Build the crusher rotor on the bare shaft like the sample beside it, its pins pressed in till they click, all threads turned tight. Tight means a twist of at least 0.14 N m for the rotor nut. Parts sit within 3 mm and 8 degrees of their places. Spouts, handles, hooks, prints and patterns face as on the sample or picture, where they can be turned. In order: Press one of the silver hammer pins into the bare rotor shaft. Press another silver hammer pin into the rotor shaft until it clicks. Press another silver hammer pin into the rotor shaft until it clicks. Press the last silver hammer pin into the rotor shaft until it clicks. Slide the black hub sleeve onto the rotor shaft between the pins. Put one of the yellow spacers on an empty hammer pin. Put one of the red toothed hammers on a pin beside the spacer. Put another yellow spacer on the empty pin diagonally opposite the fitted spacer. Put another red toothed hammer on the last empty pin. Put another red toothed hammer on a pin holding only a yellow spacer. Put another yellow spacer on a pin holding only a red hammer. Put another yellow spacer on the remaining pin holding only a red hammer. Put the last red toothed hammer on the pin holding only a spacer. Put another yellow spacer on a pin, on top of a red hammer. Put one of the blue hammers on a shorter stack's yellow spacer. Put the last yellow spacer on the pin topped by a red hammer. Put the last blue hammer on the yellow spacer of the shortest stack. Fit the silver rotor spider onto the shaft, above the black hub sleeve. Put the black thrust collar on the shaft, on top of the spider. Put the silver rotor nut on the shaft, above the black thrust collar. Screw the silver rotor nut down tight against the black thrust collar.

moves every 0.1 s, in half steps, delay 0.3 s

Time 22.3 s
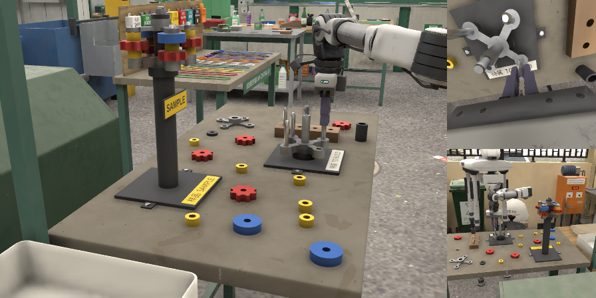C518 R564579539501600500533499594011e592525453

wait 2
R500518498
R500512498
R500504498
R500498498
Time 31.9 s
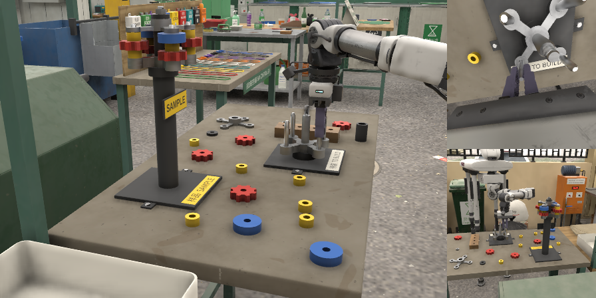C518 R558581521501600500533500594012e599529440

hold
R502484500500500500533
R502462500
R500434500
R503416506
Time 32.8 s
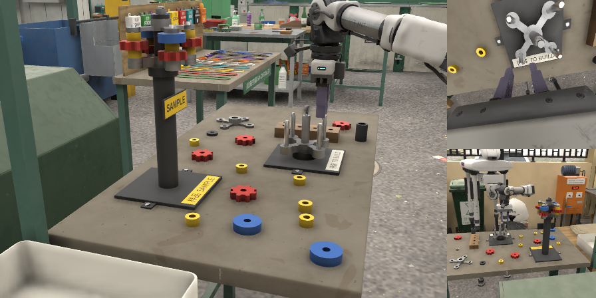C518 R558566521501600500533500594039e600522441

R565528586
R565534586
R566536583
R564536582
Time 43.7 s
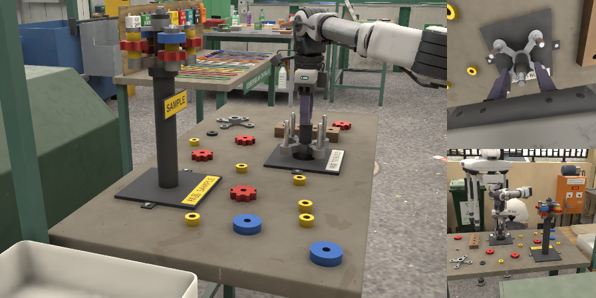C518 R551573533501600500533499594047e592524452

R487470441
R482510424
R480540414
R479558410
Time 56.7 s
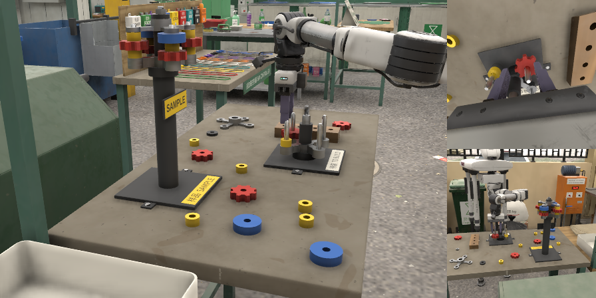C518 R539577545501600500533500595046e586527466

R427528426
R445530409
R459534400
R472540405
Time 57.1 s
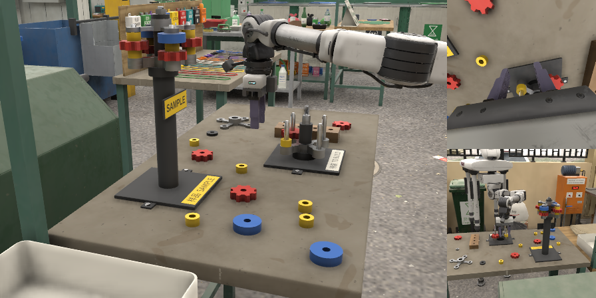C518 R520580536501600500533499594046e584528472

R483546430
R490548457
R495532483
R499512496
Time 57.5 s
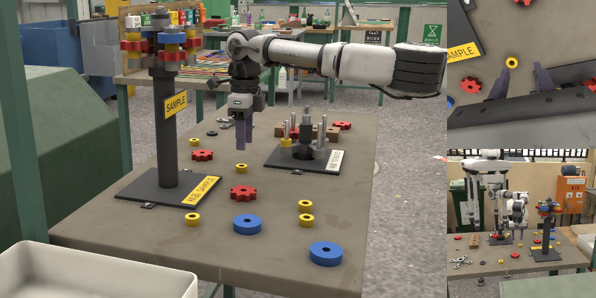C518 R512587517501600500533500594046e585532465

hold
hold
R498510500
R498522500
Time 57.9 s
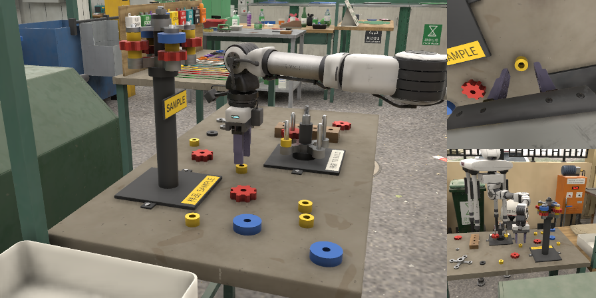C518 R511593513501600500533500594046e586535463

R498530500
R498530500500500500472
R500520500
R500510500
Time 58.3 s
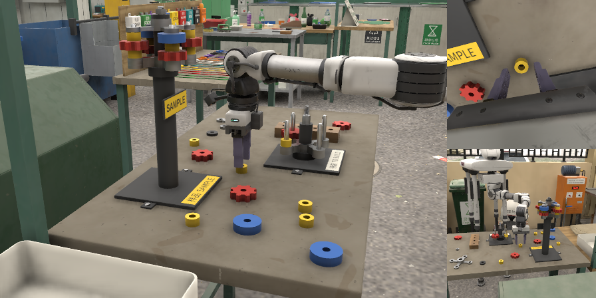C518 R511595513501600500533500594046e586536463

R500504500
hold
R500502502500500500490
R500502502500500500490
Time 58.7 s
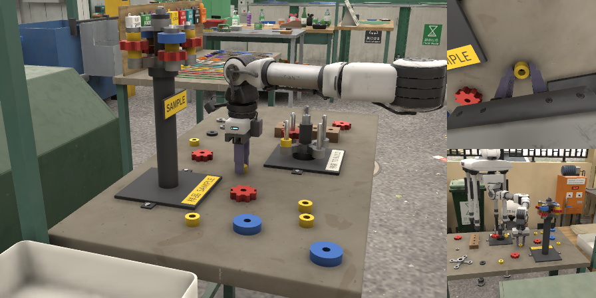C518 R511599513501600500533500594026e586538463

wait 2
R500482500
R500460500
R502428502
R509406506
R524398522
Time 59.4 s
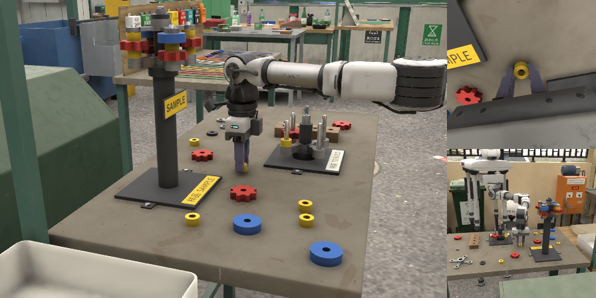C518 R511597513501600500533500594026e586538463

R543404537
R563424554
R574442562
R585454564
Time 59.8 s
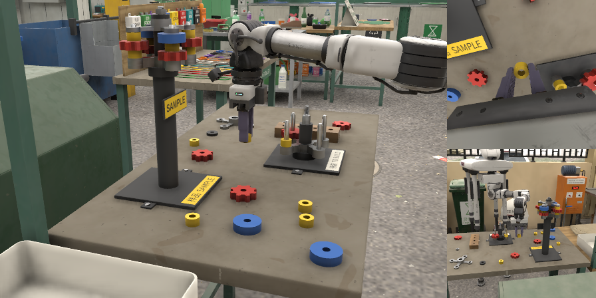C518 R514578516500600500533500594026e587529463

R592458558e508484488
R597458551e510484486
R601460542
R604466534
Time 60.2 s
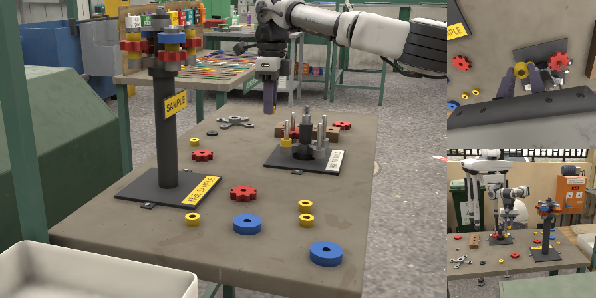C518 R531566529500600499533500594026e589521461

R605478528
R589514520
R568548516
R538562509
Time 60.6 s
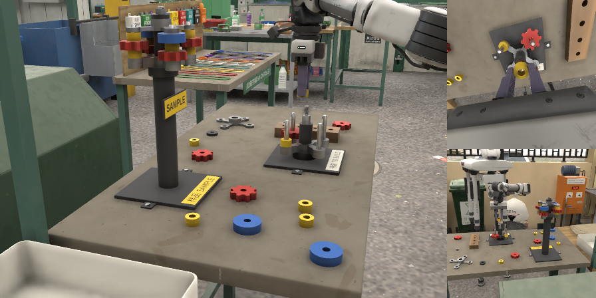C518 R552558537500600499533501594026e591517458

R515556503
R504534501
hold
R500500500
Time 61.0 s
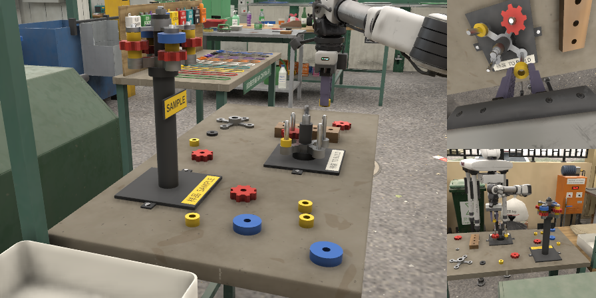C518 R564567539501600499533500594026e592519454

hold
hold
hold
R500508500
R500520500
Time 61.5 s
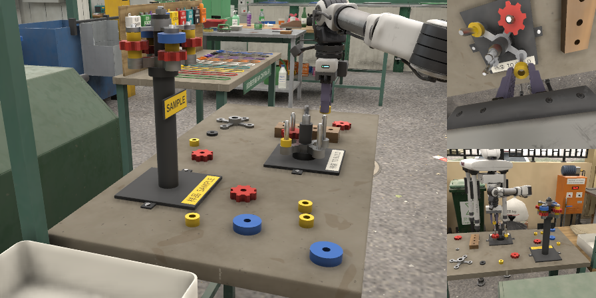C518 R564570539501600500533500594026e592522454

R500532500
R500538498
R500548498
R500554500
R500550500
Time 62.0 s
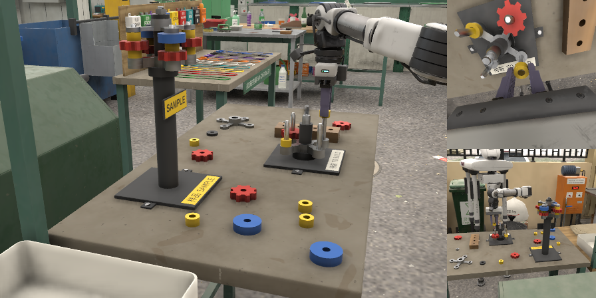C518 R564574539501600500533500594026e592523453

R500540500500500500510
R500524500500500502506
R500512500500500500509
hold
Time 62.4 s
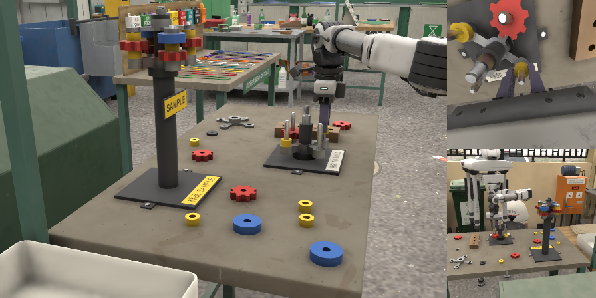C518 R564584539501600500533500594026e591528453

hold
hold
R500500500
hold
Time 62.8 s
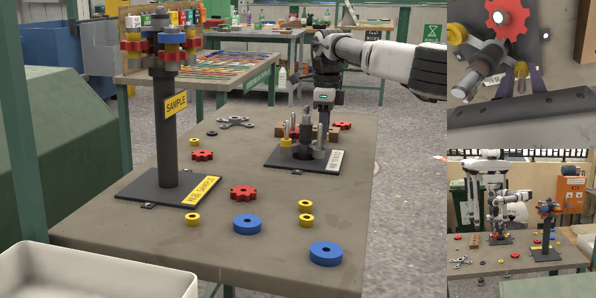C518 R564588539501600500533500594035e591530453

hold
R500482500500500500540
R500460500500498500540
R500430500500496500527
R500410502500494500500
R506398509500494500500
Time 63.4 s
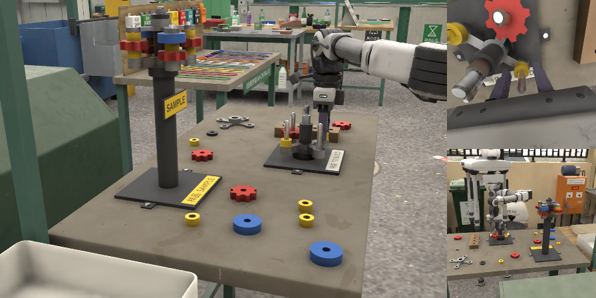C518 R564587539501600500533500594049e591530453

R510402521500494500500
R521434549500494500500
R532474573500492500500
R541514590500492500500
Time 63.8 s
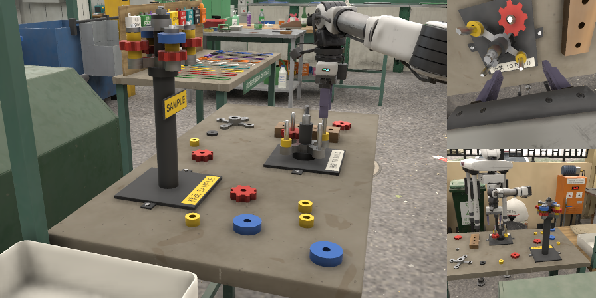C518 R565569540501600500530500595076e592521454

R542536596500492500500
R542546598500494500500
R542548596502494500500
R542548596502492500500
